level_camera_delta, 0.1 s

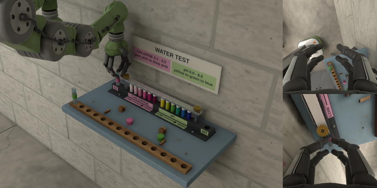R -93 688 1235, 0 100 0, -87 0 -50, 6, tips 19 -11 147, 18 11 147, -18 11 147, -18 -11 147. L -347 615 1275, 0 100 0, 88 0 48, 34, tips 19 25 147, 18 -25 147, -18 -25 147, -18 25 147. Base. Camera 770, 0 54 84, 100 -1 0

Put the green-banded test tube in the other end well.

R500500497500493501501t500500500i500501499m500500499r500500500 L500500500500500500499t500501500i500500500m500500500r500500500 B500500500
